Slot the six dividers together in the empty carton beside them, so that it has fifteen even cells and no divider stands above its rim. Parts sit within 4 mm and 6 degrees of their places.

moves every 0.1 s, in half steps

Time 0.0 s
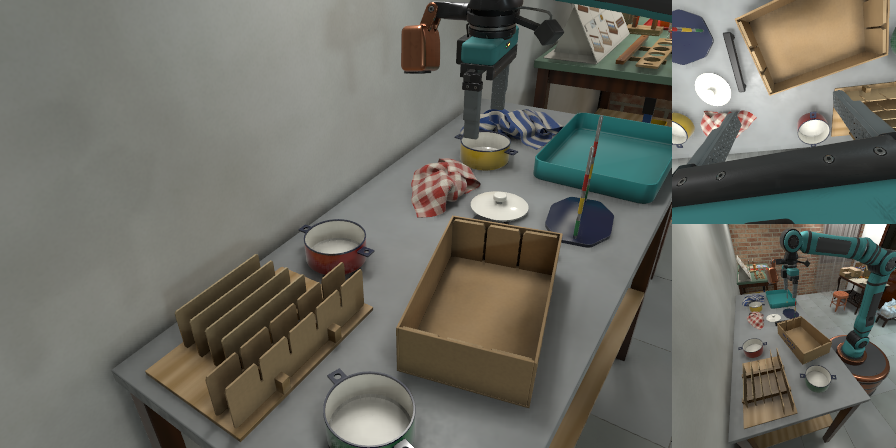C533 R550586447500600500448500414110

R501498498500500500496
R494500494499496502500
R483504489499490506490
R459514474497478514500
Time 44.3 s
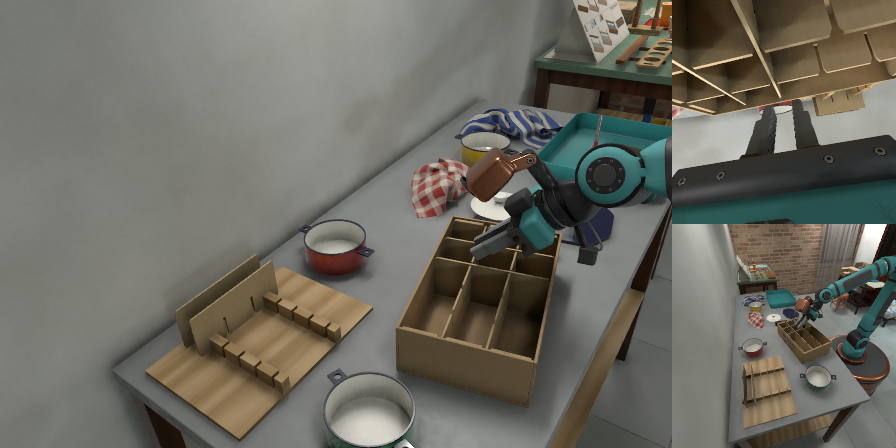C533 R545632429431567527463500407020

R402492493501458498500
R376496491501450498500
R355496491500444500500
R347496489500442500500
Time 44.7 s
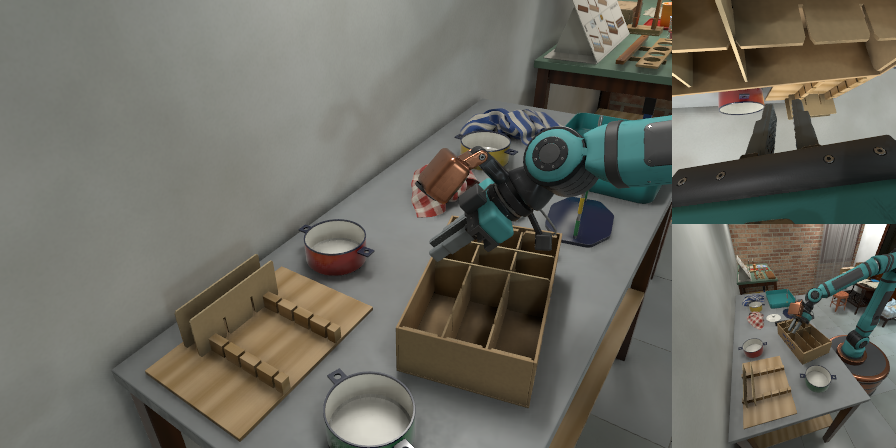C533 R526631428427568509489501401020

R345496490500442500500
R345498490500440500500
R345498490500440500500
R345498490500440500500
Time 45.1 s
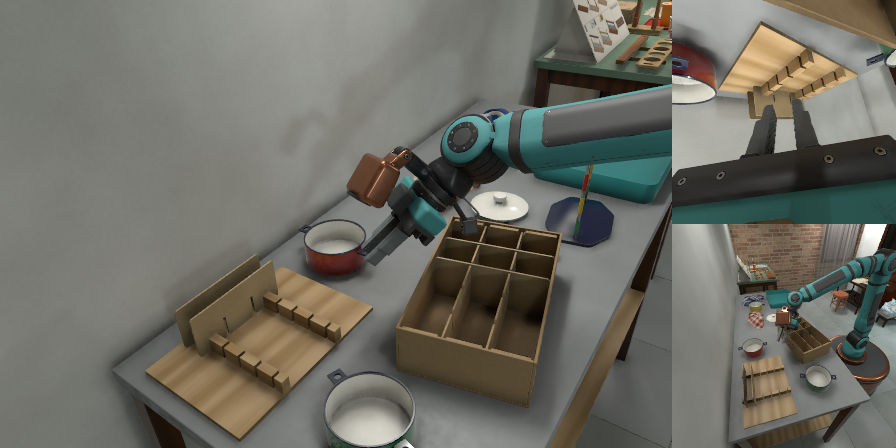C533 R500631427429569484523501403020

R347498489500440500500
R347498489500442500500
R353498492498442499500
R360498491498444499500
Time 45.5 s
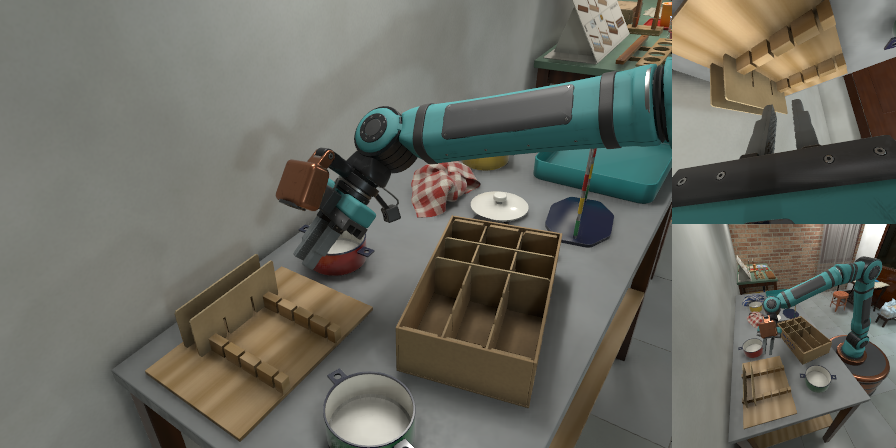C533 R474631426439569461554501416020

R382498492498448499500
R406498493500454500500
R429500496499464502500
R443506497499476502500
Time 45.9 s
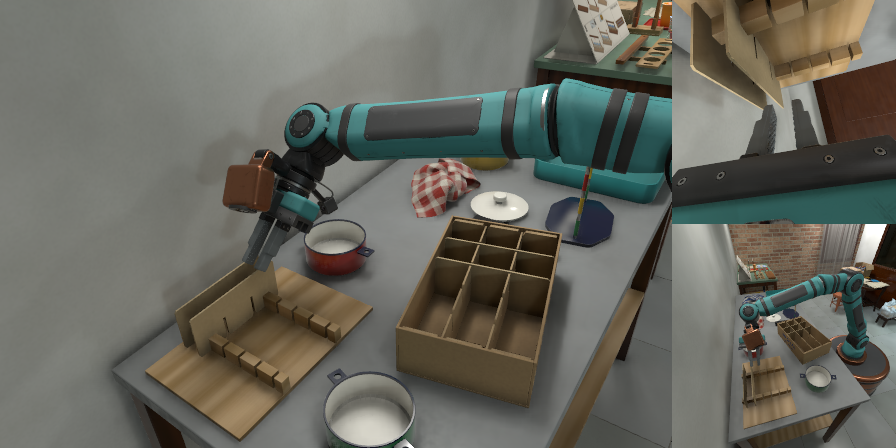C533 R456631425453570446575500434020

R456514497
R470518497500494500500
R484514501
R493506501
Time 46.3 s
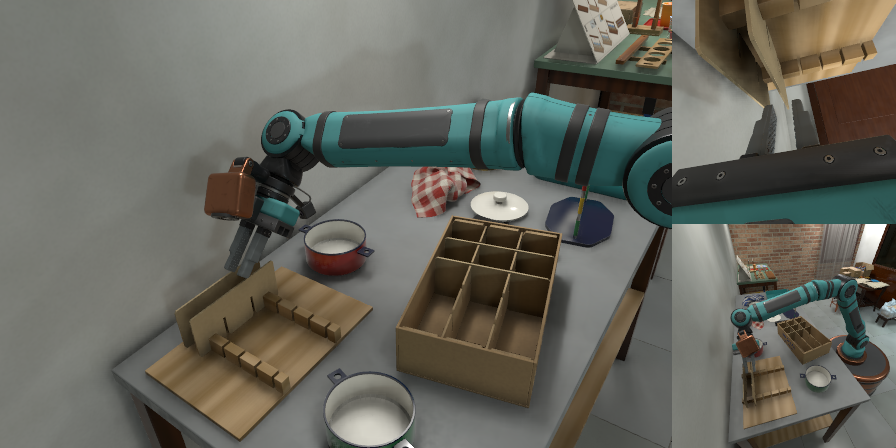C533 R450634424456570443579500439020

hold
hold
hold
R500506496
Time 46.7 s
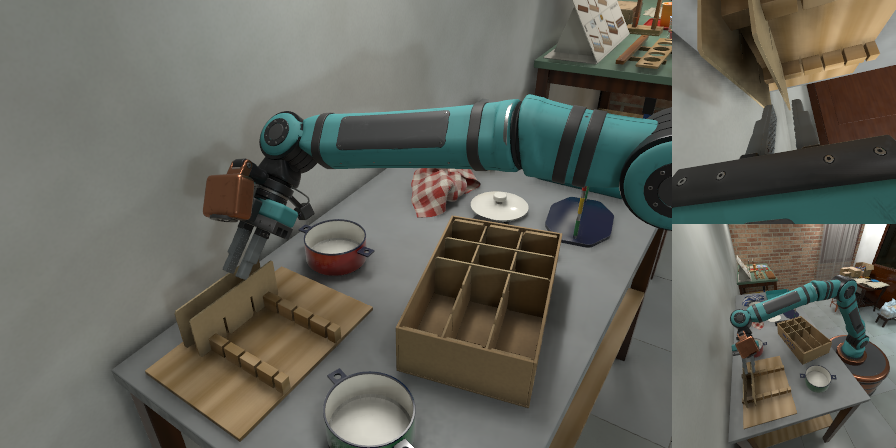C533 R449635425456570443579500439020

R498514495
R494526490
R493532487
R493532487
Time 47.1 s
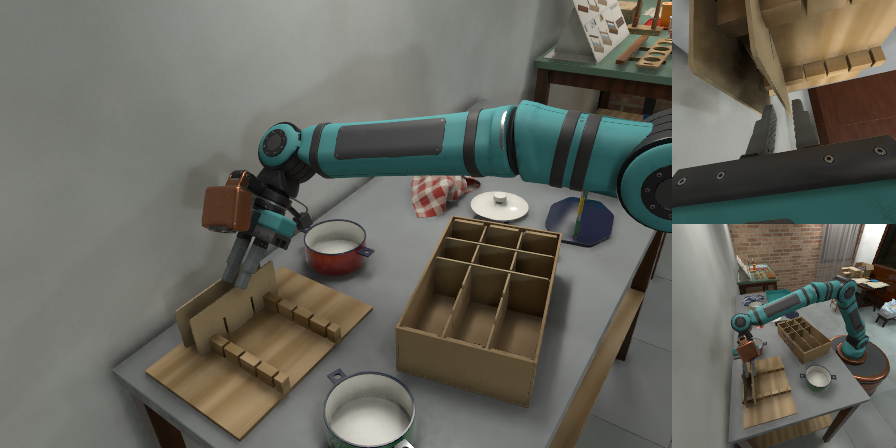C533 R448640423456570443579500439020

R495528488
R496522491
R497518494
R497512496
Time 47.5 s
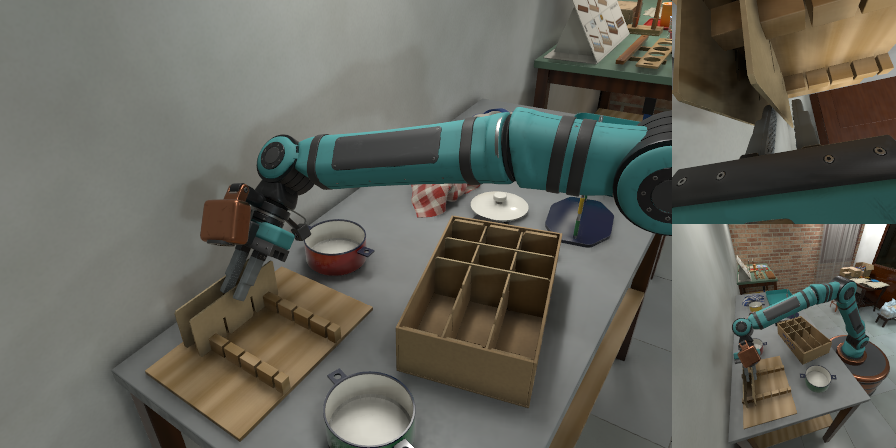C533 R447644422456570443579500439020

R501504498
hold
R503496499
R503496499500500500480
hold
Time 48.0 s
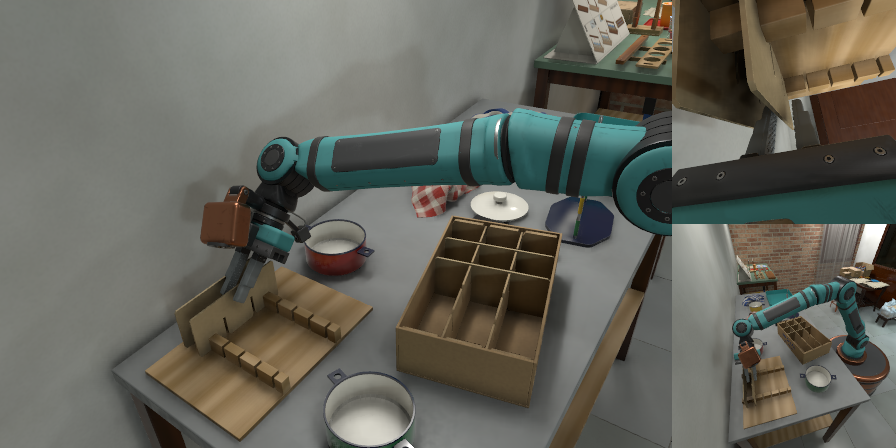C533 R446644422456570443579500439018

hold
hold
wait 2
R500484500
R500468500
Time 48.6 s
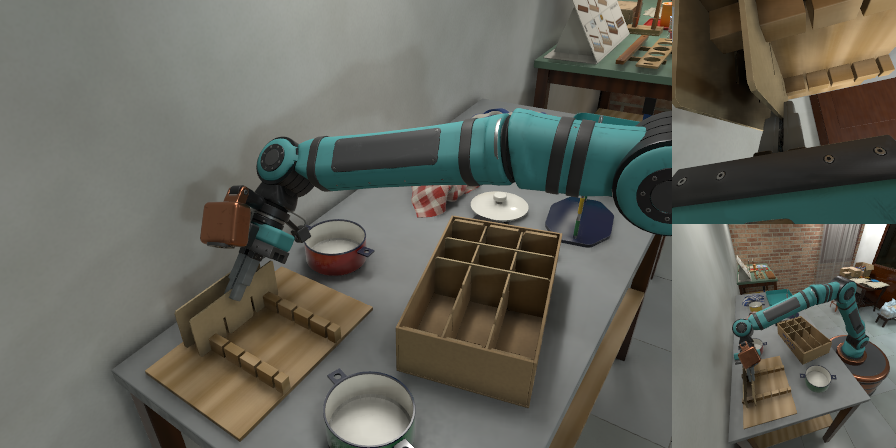C533 R446644422456570443579500439002

R503442499
R505420498
R510396498
R517386498
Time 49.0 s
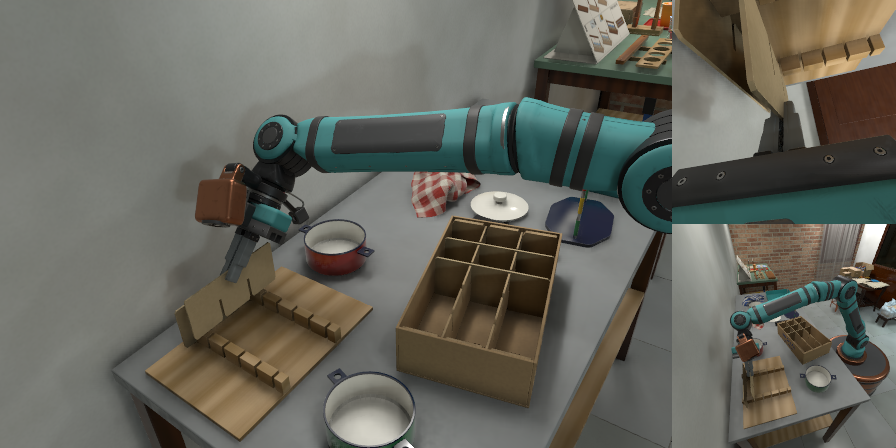C533 R447635421456570443579500439002

R529402497499502502500
R540428497499506502500
R550456495499520502500
R564474495500534500500
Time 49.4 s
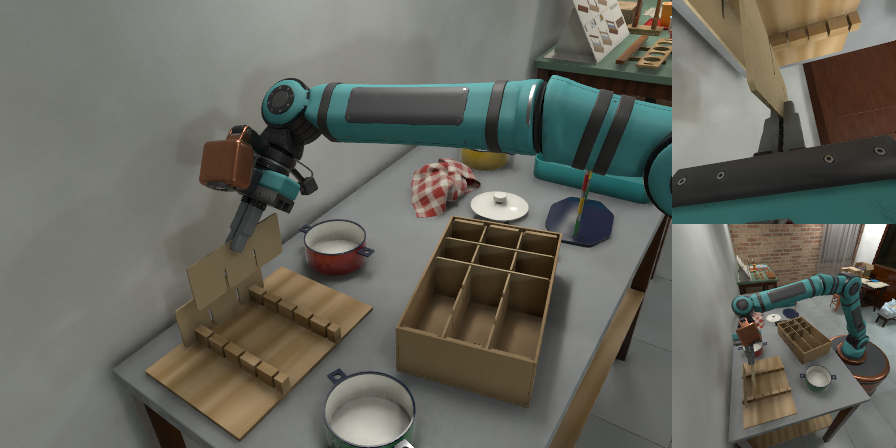C533 R452619421454569445577500436002

R589486495500546500500
R615492493500552500500
R636496491500556500500
R648498490501558498500
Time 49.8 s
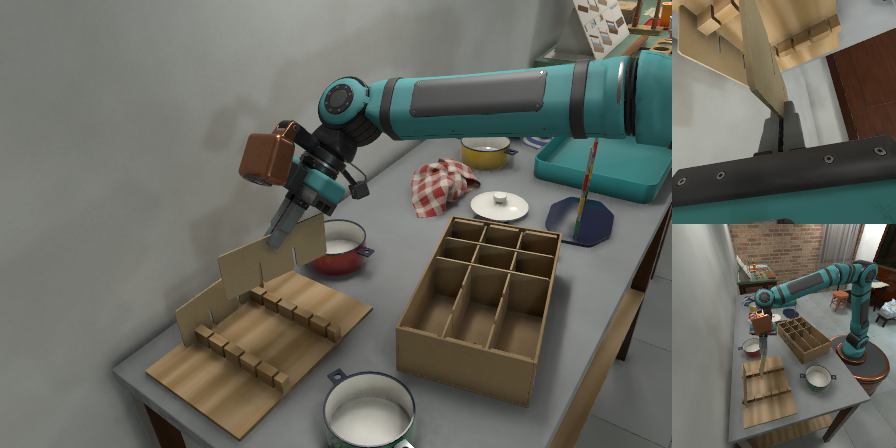C533 R469618420440569459556500417002

R652498490501560498500
R654498491501560498500
R654498491503560499500
R656498492501560498500
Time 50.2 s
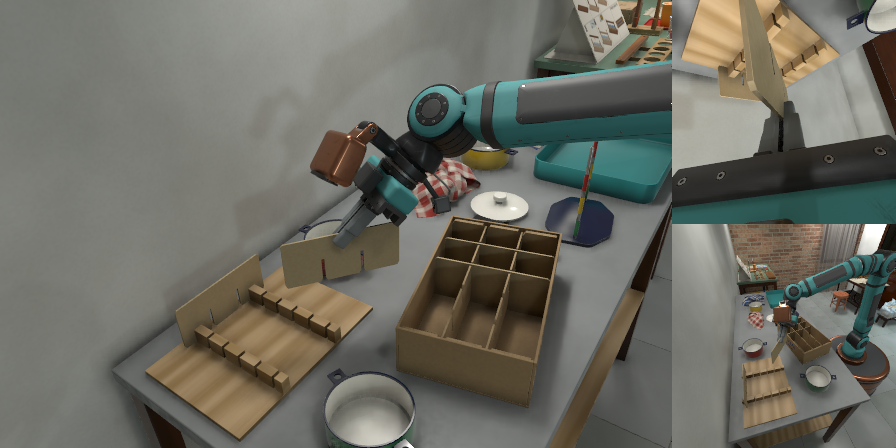C533 R495618418430569483524499403002

R656498492501560498500
R656498492501560498500
R651498492501558498500
R641498491501554498500
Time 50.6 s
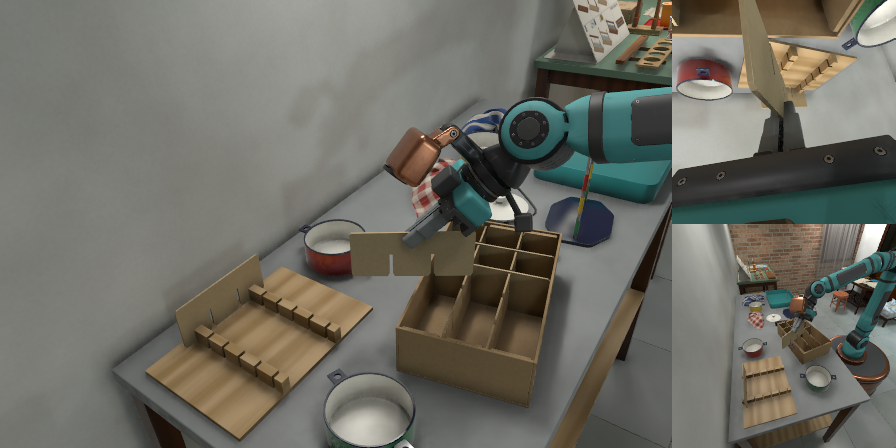C533 R521618417428569508489499401002

R614500495501552498500
R587502499501546498500
R566504499501534498500
R560508498501520498500
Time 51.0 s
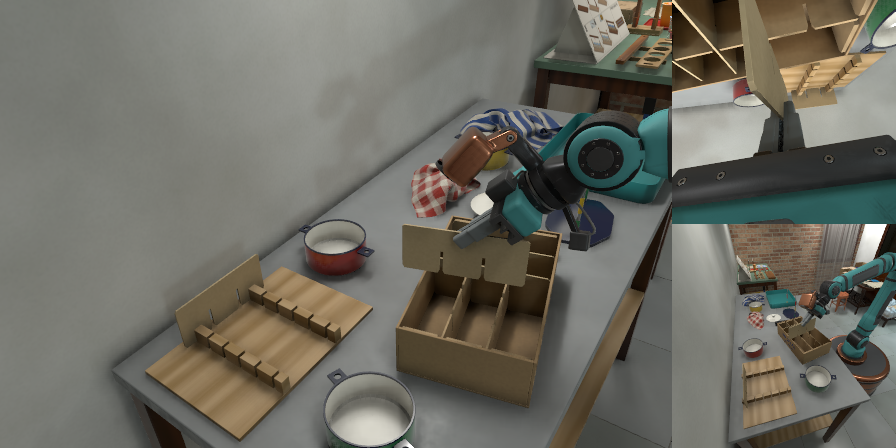C533 R537619416433570526463499407002

R550512495
R539518496500504500500
R522514498
R510508498
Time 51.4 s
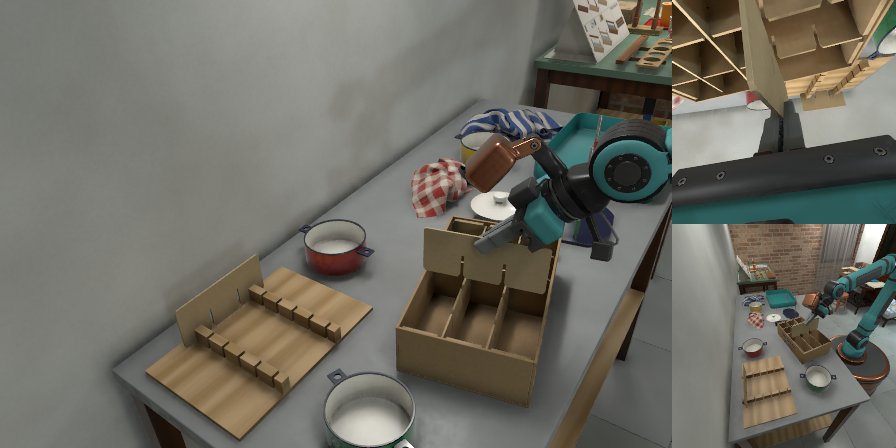C533 R544621415434569529459500409002

hold
hold
hold
R501502498
R502508496
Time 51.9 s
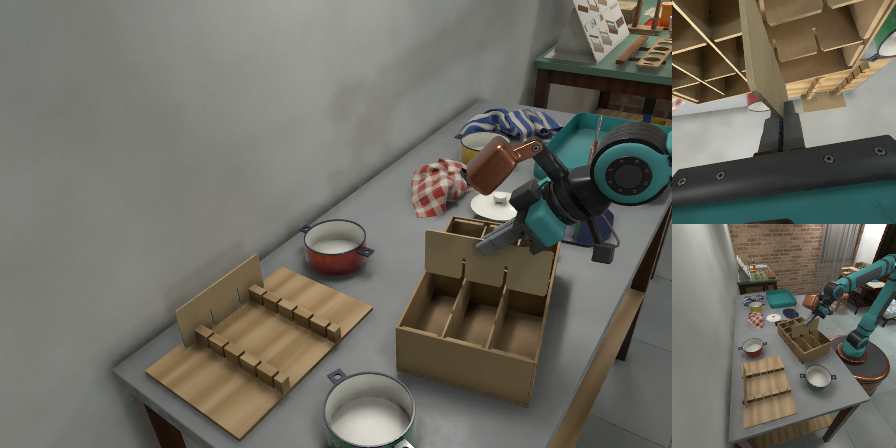C533 R545622415435570529459500409002

R502514496
R503518499
R503520499
R503522499
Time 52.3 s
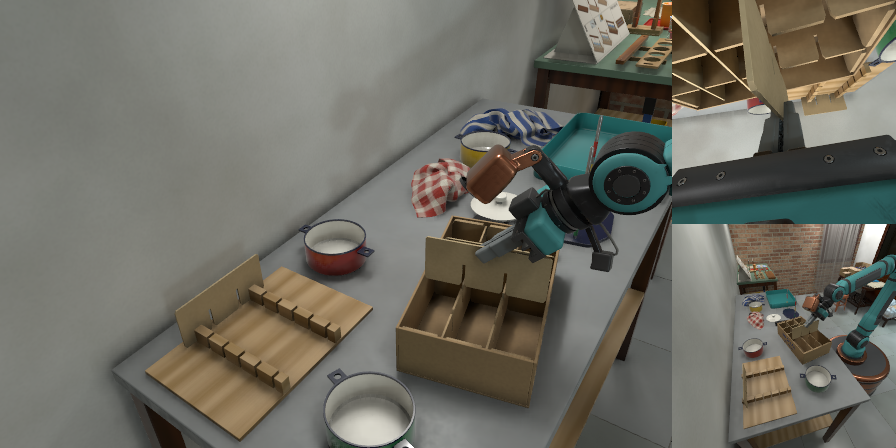C533 R545625415434570529459500409002

R501524498
R501528498
R500534500
R503540499
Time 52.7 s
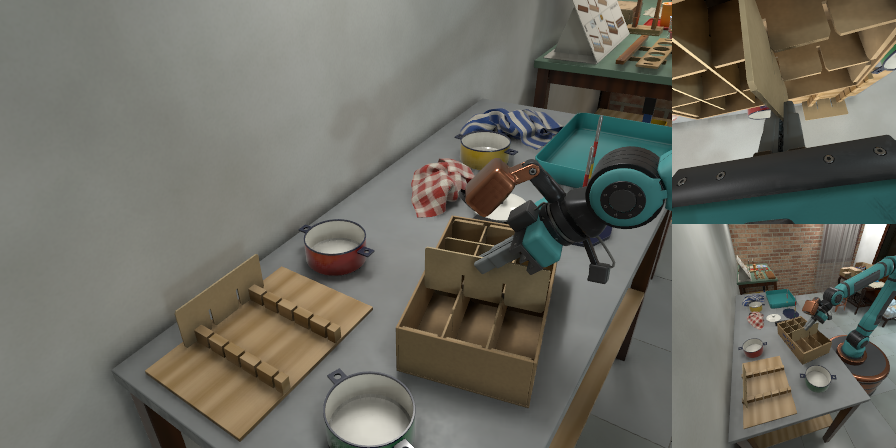C533 R545630415434570529459500409002

R503546499
R503546499
R501546498
R501546498
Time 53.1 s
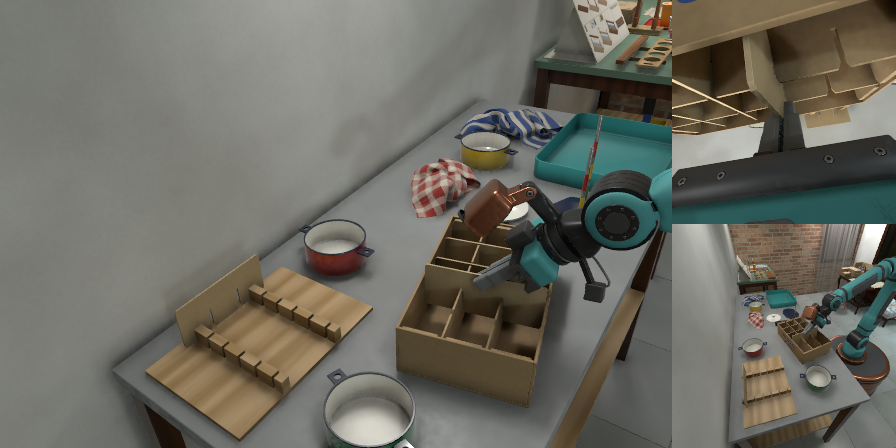C533 R545639415435570529459500409002

R501540498
R503534499
R503526499
R503516499
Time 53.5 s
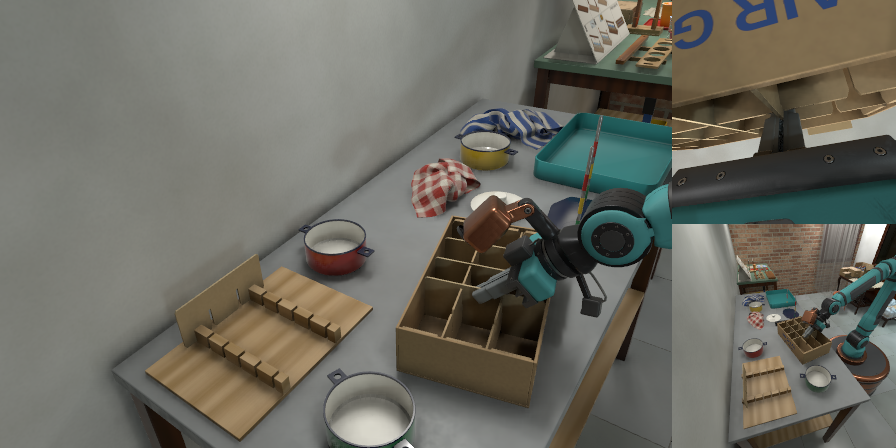C533 R545644415435570529459500409002

hold
R501502498
hold
hold
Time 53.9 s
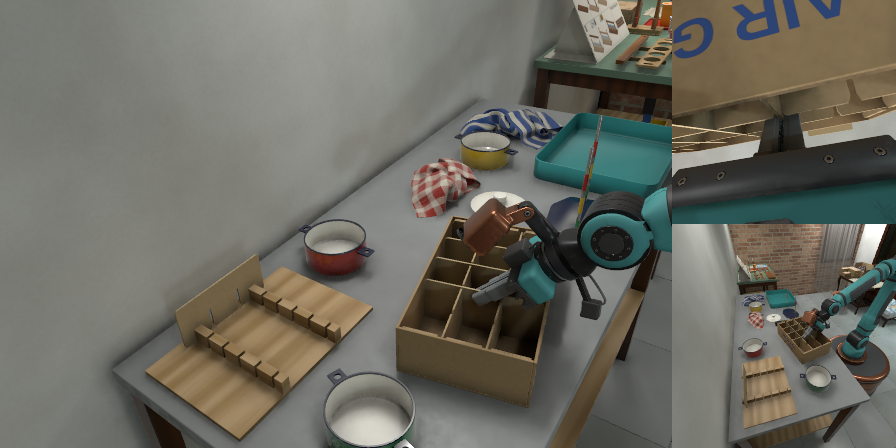C533 R545646415435570530459500409002

hold
hold
R501500498
hold
hold
R501500498500500500518
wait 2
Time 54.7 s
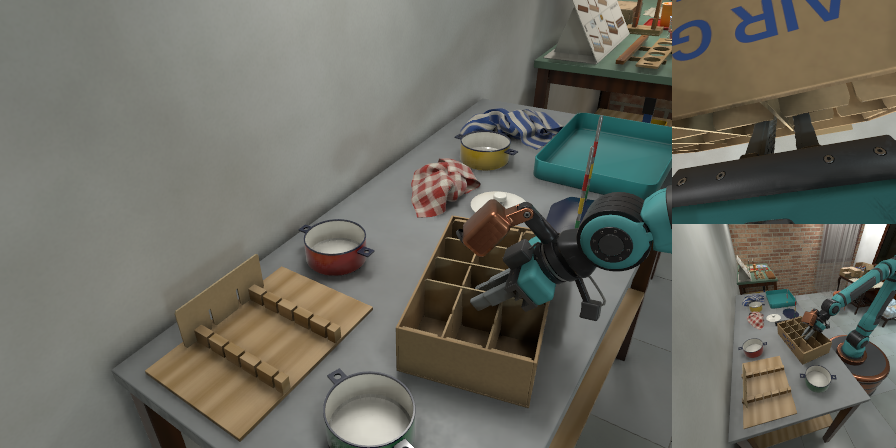C533 R545646415435570530459500409020

hold
R502490501
R502478501
R497456501
R490430502
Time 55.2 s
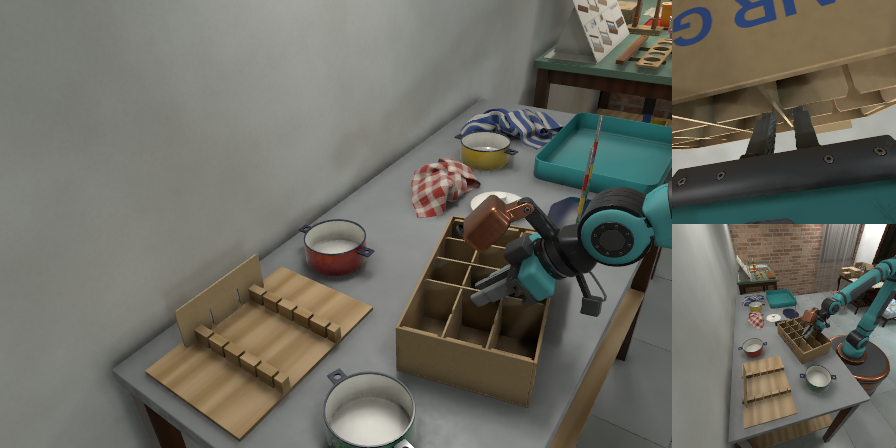C533 R545643415435570529459500409020

R478424502500496500500
R469438504500492500500
R452462506500482500500
R433480507502472501500
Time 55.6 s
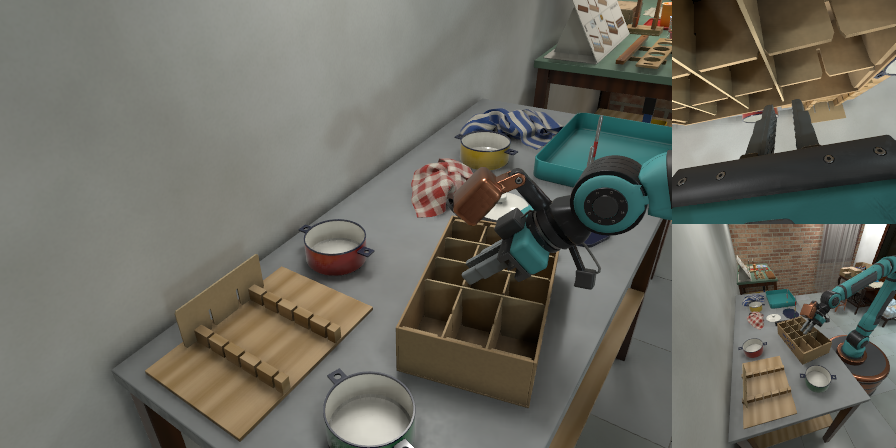C533 R540633416434570527463500407020

R408490512499462502500
R381494516499452502500
R359496518499446502500
R347496519501444503500
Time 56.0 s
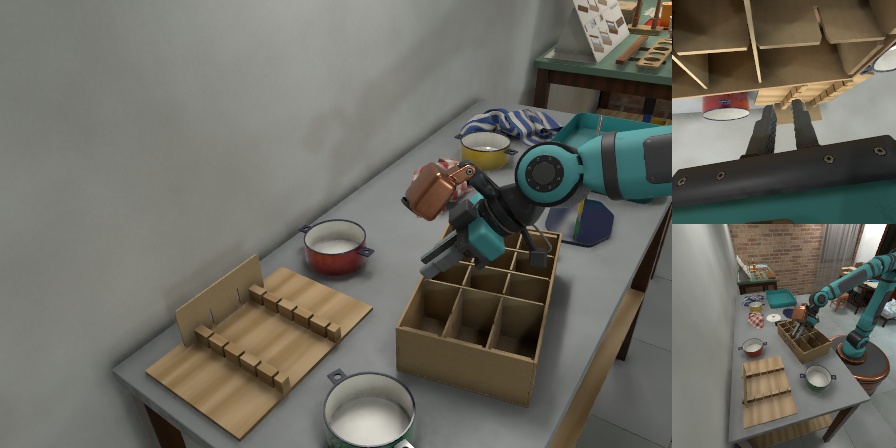C533 R521632418429570509487500401020

R345496519501442503500
R345496519501442503500
R347498520499442502500
R347498520499442502500
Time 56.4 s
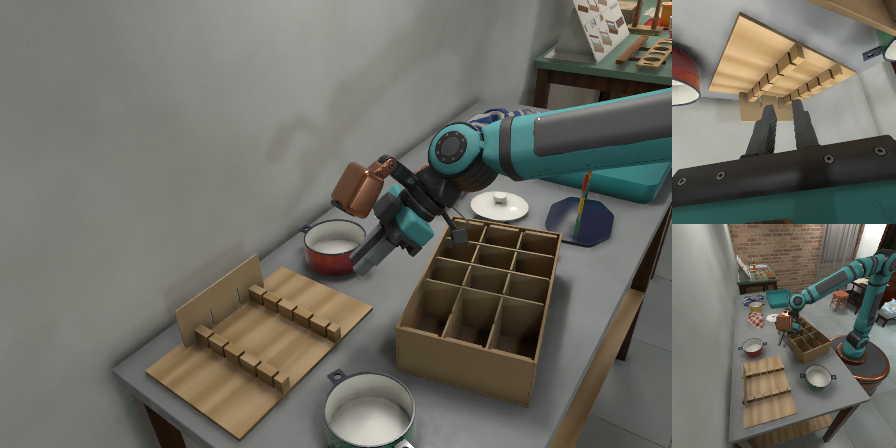C533 R495632422430570486520500402020

R348496521499442502500
R348496521499442502500
R351496521499442502500
R355498521499444502500
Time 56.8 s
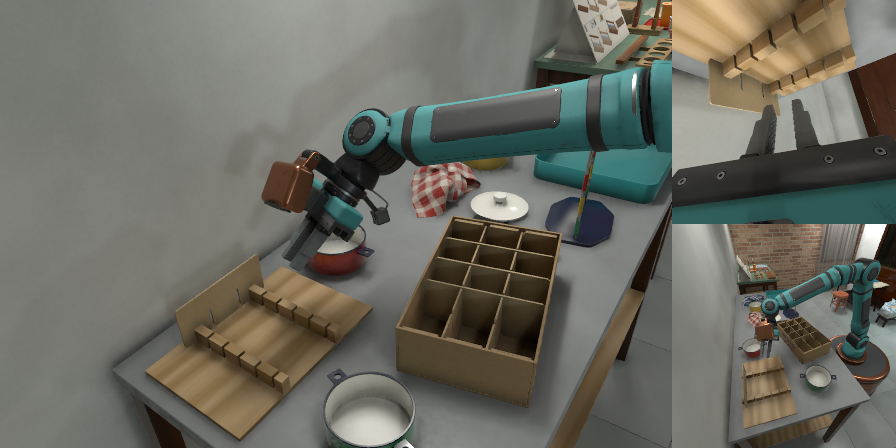C533 R469631426439570463552500414020

R373500518499446502500
R398500514500452500500
R424500512500460500500
R442502508500472500500
